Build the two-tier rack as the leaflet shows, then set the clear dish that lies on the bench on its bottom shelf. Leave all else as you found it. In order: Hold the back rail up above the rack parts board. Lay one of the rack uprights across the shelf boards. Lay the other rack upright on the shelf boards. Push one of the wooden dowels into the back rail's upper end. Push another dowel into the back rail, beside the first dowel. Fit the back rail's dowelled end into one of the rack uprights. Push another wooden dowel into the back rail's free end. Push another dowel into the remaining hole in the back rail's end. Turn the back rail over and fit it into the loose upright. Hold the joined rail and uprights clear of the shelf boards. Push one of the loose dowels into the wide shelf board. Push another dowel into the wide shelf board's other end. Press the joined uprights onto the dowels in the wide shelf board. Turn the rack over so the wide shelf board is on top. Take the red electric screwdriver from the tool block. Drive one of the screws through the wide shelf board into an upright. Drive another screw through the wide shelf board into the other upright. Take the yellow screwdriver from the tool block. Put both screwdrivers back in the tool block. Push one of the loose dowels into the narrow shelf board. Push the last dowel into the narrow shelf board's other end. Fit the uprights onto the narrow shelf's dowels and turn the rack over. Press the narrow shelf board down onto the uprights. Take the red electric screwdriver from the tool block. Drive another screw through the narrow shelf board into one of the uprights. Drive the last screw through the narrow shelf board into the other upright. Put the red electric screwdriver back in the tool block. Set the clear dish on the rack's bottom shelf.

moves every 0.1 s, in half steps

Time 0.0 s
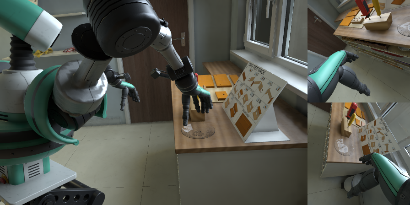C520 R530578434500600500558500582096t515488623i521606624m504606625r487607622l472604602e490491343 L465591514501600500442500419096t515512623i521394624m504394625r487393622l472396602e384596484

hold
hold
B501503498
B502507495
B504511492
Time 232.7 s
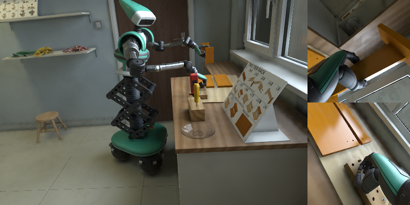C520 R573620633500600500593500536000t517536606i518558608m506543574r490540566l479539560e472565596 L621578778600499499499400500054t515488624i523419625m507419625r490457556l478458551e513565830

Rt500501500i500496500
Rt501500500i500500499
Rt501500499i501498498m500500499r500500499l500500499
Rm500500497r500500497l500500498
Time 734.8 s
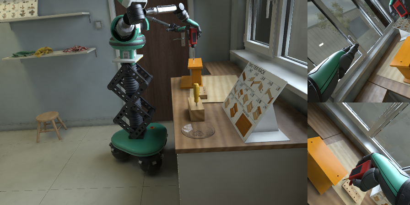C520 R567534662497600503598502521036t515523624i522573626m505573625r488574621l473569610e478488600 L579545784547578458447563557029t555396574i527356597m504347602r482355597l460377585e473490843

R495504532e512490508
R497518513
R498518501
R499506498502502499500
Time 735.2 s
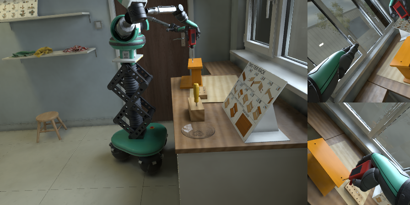C520 R566537666497600503598502521036t515523624i522573626m505573625r488574621l473569610e480488601 L579545784547578458447563557029t555396574i527356597m504347602r482355597l460377585e473490843

hold
R498496501500500500500
hold
R500496500
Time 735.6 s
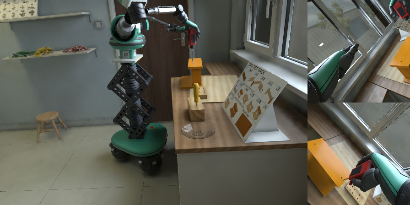C520 R566537666497600503598502521036t515523624i522573626m505573625r488574621l473569610e480488601 L579545784547578458447563557029t555396574i527356597m504347602r482355597l460377585e473490843

R501498502t505547477m499483494
R505500506499500498500
R508502514497500500500
R511502517497500500500
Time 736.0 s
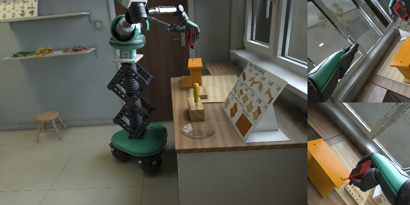C520 R567538667498600503598502521035t516523624i521573626m503573625r487573621l473569610e482487602 L579544784547578458447563557029t555396574i527356597m504347602r482355597l460377585e473490843

R510500515497500500500
R506500511497500500500
R502500506
hold
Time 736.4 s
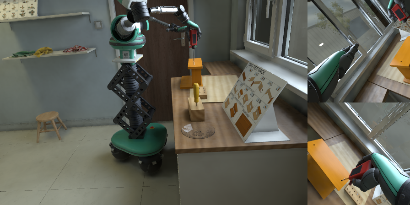C520 R569538670497600501598502521035t516523624i521573626m503573625r487573621l473569610e485486604 L579545784547578458447563557029t555396574i527356597m504347602r482355597l460377585e473490843

hold
R499498498
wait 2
Rt503547477i499470489
R500498500
R500502500
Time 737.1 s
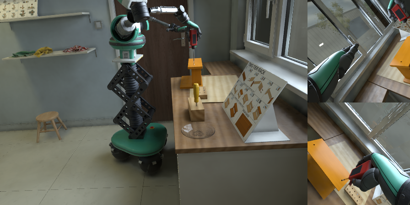C520 R569539670498600501598502521035t516523624i521573626m503573625r487573621l473569610e484486604 L579545784547578458447563557029t555396574i527356597m504347602r482355597l460377585e473490843

R498504501
R498504501
R500504500
R500504500
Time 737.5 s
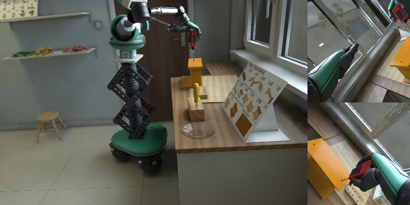C520 R569540670498600501598502521035t516523624i521573626m503573625r487573621l473569610e485487604 L579545784547578458447563557029t555396574i527356597m504347602r482355597l460377585e473490843

R498506501
R498508501
R499496498
hold
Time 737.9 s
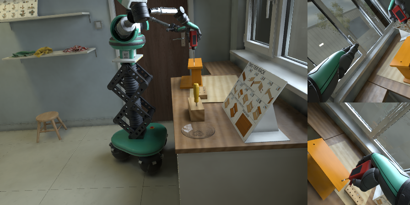C520 R569540670498600501598502521035t516523624i521573626m503573625r487573621l473569610e485487604 L579545784547578458447563557029t555396574i527356597m504347602r482355597l460377585e473490843

hold
hold
R498498501
Rt502547477m502484494r501493499
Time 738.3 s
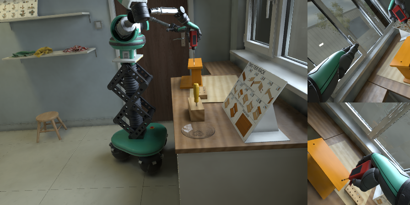C520 R569540670498600501598502521035t515523624i521573626m503573625r487573621l473569610e485487604 L579545784547578458447563557029t555396574i527356597m504347602r482355597l460377585e473490843

hold
R498496501
R496494501
hold
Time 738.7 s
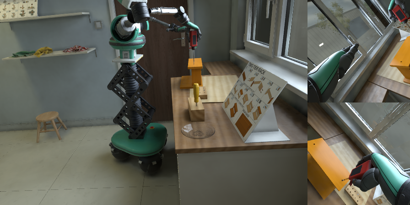C520 R569540670498600501598502521036t515523624i521573626m504573625r488574622l473569610e485487604 L579545784547578458447563557029t555396574i527356597m504347602r482355597l460377585e473490843

hold
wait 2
R500498500
R500502500
R500504500
